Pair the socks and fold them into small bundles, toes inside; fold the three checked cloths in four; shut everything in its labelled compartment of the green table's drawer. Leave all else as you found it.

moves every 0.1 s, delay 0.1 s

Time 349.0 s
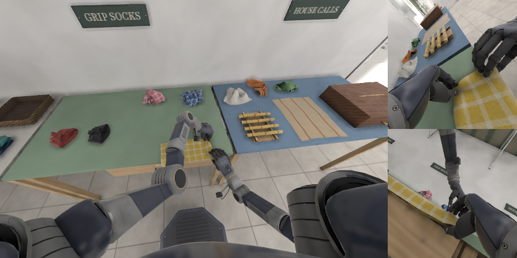C552 R525673335459550576477414544036t515522624i521572626m504572625r488573621l472575609e588622237 L519668361503600501404503473000t515460625i523446626m504447627r488453621l472451609e479609282

hold
hold
R500501499 L499499500
R500503498 L499499501
R499504498 L499499502
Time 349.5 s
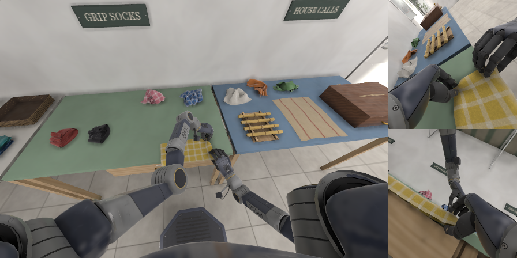C552 R525673335459550576477414544036t515522624i521572626m504572625r488573621l472575609e588622237 L519668362503600501404503473000t515460625i523446626m504447627r488453621l472451609e479609283

R499503498 L498499502
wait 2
R499500499
hold
R499499499
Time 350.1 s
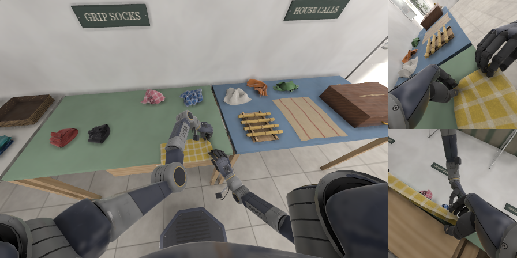C552 R525675334459550576477413544036t515522624i521572626m504572625r488573621l472575609e587623238 L519668363503600501404503473000t515460625i523446626m504447627r488453621l472451609e479608284

R500496500
R500492501
R500491502
R499491503
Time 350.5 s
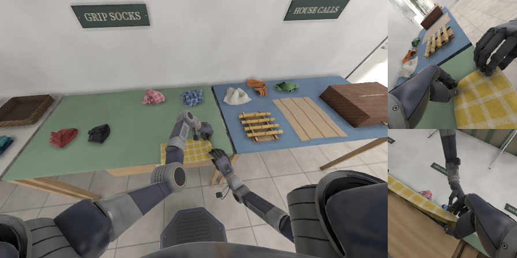C552 R525673335459550576477414544036t515522624i521572626m504572625r488573621l472575609e588622237 L519668362503600501404503473000t515460625i523446626m504447627r488453621l472451609e479608284

R499491502
R499491501
R500491499
R500491499
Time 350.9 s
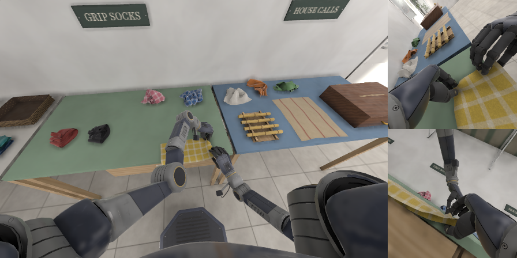C552 R525669336459550576477414544036t515521625i521572626m504572625r488573621l472575609e589621236 L519668362503600501404503473000t515460625i523446626m504447627r488453621l472451609e479608284

R499494499
hold
hold
R500500499t500505500i500495500m500496500r500496500l500495500
R500501498t500506500i500494500
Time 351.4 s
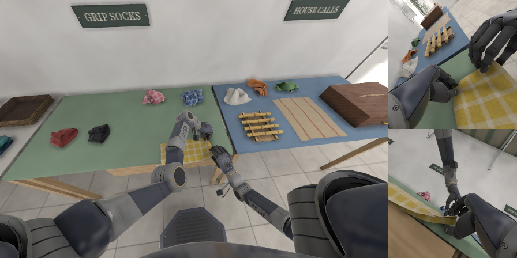C552 R525667336459550576477414544036t515521625i521572626m504572625r488573621l472575609e590620235 L519668362503600501404503473000t515460625i523446626m504447627r488453621l472451609e479608284

R500501498t500506500i500494500m500496500r500496500l500494500
R500501498t500506500i500494500m500496501r500496500l500495500
R500501498t499506500i500494500m500496501r500496500l500495500
R500501498t499506500i500494500m500495500r500496500l500495500
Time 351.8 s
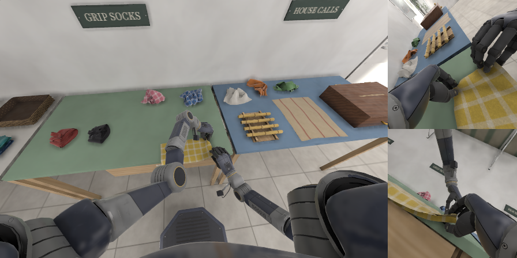C552 R526668336459550576477414544023t516527625i521564626m504567626r488567621l472567609e590620236 L519668363503600501404503473000t515460625i523446626m504447627r488453621l472451609e479608284

R499501499t499506500i500494500m500494500r500496500l500495500
R499501499t499507499i500494499m500494499r500496500l500495500
R500501499t500508499i500494500m500494500r500496500l500495500
R500501499t500508499i500494500m500494500r500496500l500495500
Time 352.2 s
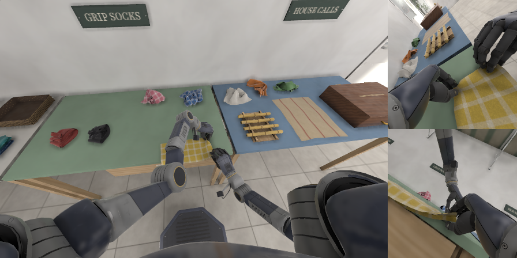C552 R526669335459550576477414545012t515531625i521557625m504559625r488562621l472561609e590621236 L519668363503600501404503473000t515460625i523446626m504447627r488453621l472451609e479608284

R500501499i500495500m500495500r500496500l501495500
R500501498t499508499i500492499m500494500r500496500l501495500
R499501498t499508499i500494499m500494500r500496500l500495500
R500501499t499508499m500494499r500496500l500495500
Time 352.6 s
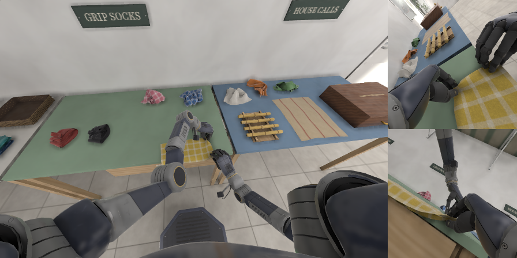C552 R526670335459550576477413544002t516536625i521552626m504553626r488557621l473555609e590621235 L519668363503600501404503473000t515460625i523446626m504447627r488453621l472451609e479608284

R500501499t500506499i499497499m500498499r500494500l500495500
Rt501518494i499491497m500495497r500491500
Rt502525490i498487495m501493496
Rt501521493i499489496m501493497r500496500
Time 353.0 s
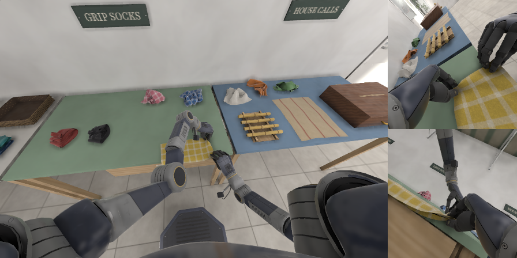C552 R526670334459550576477414544000t516536626i522551626m504552626r488549622l472549609e589621236 L519668363503600501404503473000t515460625i523446626m504447627r488453621l472451609e479608284

Rt501521493
Rm500494497
hold
Rm500493497 Le493503502
L500499500e487506503
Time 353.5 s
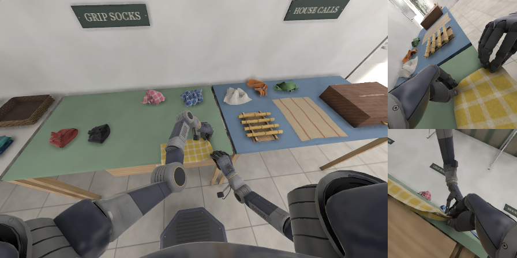C552 R526670334459550576477413544000t516536626i522550626m504551626r488547622l472549609e589621236 L519668363503600501404503473000t515460625i523446626m504447627r488453621l472451609e479608284

Le486506503
Le486505503
Rt501522493 Le486504503
Le486504504
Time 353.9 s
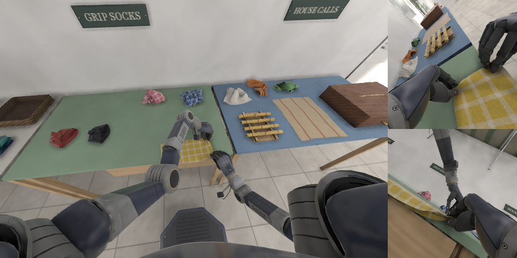C552 R526670334459550576477413544000t516536626i522550626m503551626r488547622l472549609e590621235 L519668363503600501404503473000t515460625i523446626m504447627r488453621l472451609e473611285

Le485503504
Rt501522492i498488495 Le486502504
Le486501504
Ri497488495 Le486501505
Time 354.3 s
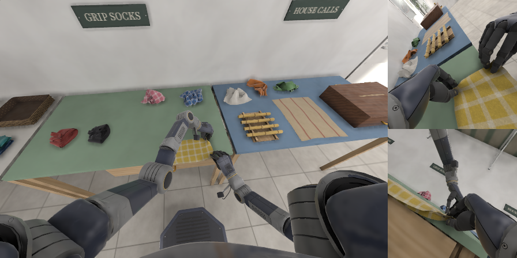C552 R527670334459550576477413544000t516537626i523551626m503551626r488547622l472549609e590621236 L519668363503600501404503473000t515460625i523446626m504447627r488453621l472451609e467612286

R499499499500500499500 Le487500505
R498497499500500496500 L499498499
R498494499499500493500e507495498 L498496498500500499500
R497491499498499489500e508493495 L497494498501500498500
